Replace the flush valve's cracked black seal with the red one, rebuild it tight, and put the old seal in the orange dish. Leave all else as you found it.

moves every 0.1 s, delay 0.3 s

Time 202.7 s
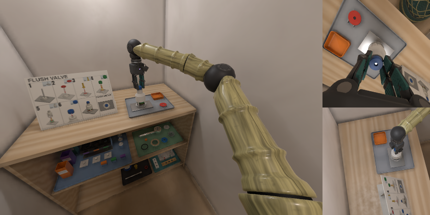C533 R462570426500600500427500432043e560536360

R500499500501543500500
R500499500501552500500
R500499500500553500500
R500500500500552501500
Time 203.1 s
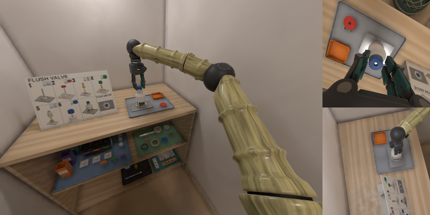C533 R462570426500600500407500463043e559534359

R500500500500552501500
R500499499500553500500
R500499499500553500500
R500500500500553500500
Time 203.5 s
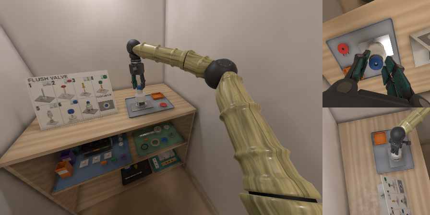C533 R462570426500600500408500540043e559530357

R500499500500553501500e498486493
R500500499500553500500
R499499499500553500500
R500499500500553500500
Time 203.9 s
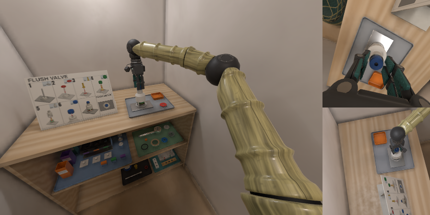C533 R462570426500600499464500593043e558525355

R500500500501553500500
R500499500501552500500
R500499500500552501500
R500499500500553501500
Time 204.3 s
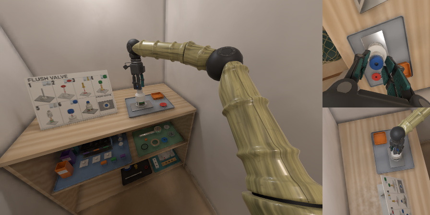C533 R462569426500600499533501594043e557521353

R500500499500553500500
R500500499500553500500
R500499500500553500500
R500499500500553500500
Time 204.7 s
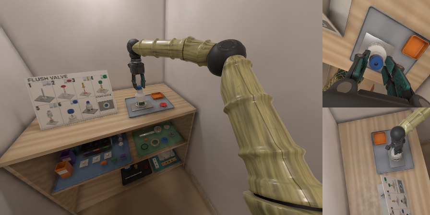C533 R462569426500600500590500544043e556515350

R499499500501553500500
R500500499501553500500e490483489
R500499500500553500500
R500499500500552500500
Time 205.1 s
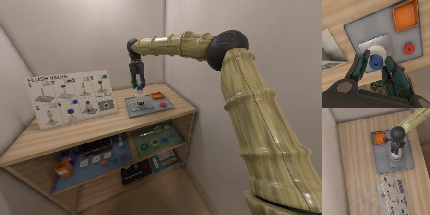C533 R462569426500600500590500457043e552508346

R500500500500552500500
R500500499500553500500
R500498499501553500500
R500499500501553500500e484485486
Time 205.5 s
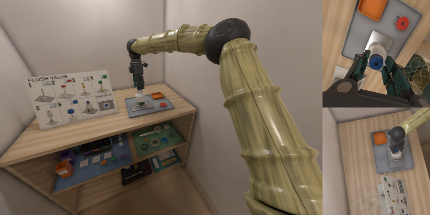C533 R462570426500600500533500406043e547502341

R500499500500549500500
R500500500500531500500
R500500500500511500500
hold
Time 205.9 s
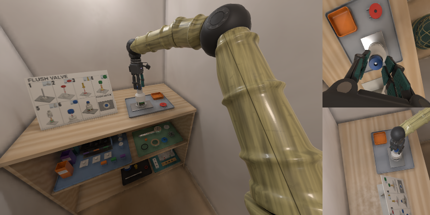C533 R462569426500600500458500409043e540497336

hold
R500500499500500500484
hold
hold
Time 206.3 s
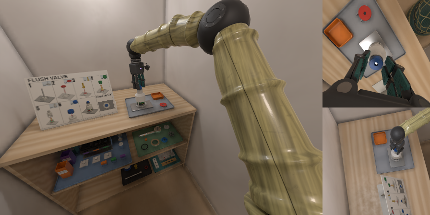C533 R462569426500600500449500414043e540496335

hold
R500500500500496500500
R500500500500478500492
R500501500500458500500
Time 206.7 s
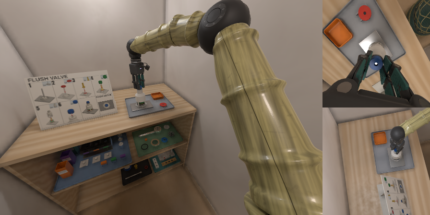C533 R462569426500600500449500414032e540496335

R500501499500449500500
R499501499500447500500
R499501499500447500500
R499501499500447500500
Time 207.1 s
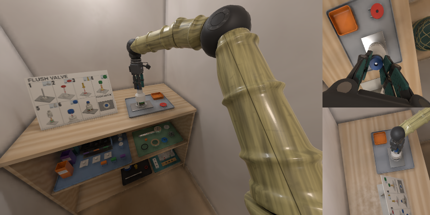C533 R462569426500600500498500400031e544500339

R499502499499447500500
R499502499499447500500e509513510
R499502499499447500500
R499502499499447500500
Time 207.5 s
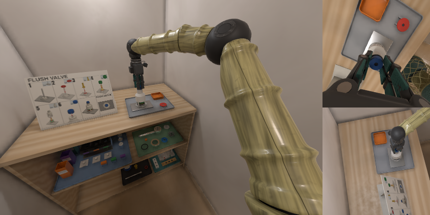C533 R462569426500600501569500428031e550506344

R500502499499446500500
R500502498500447499500
R500502498500447499500
R500502499499447499500
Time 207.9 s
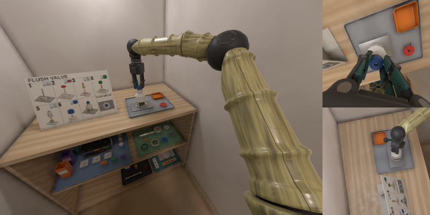C533 R462569426499600500600501498031e554511348

R500502499499447499500
R500502499499447499500
R500502499500447499500
R500502499500447500500
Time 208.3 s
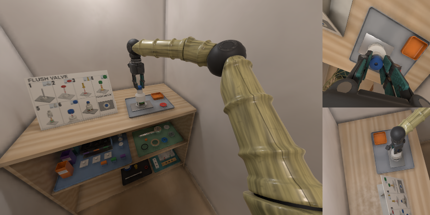C533 R462569426500600500578500562031e556516350

R500502499500447500500
R500502499500447499504
R500502500500447499500
R500502500500447499500
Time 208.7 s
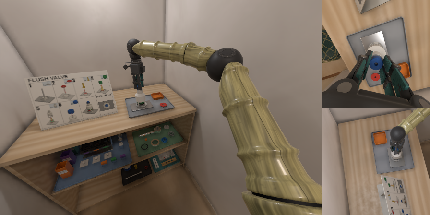C533 R462569426499600500502500600031e558523354

R500502500500447500500
R500502500499447500500
R500502500500447499500
R500502500500447499500
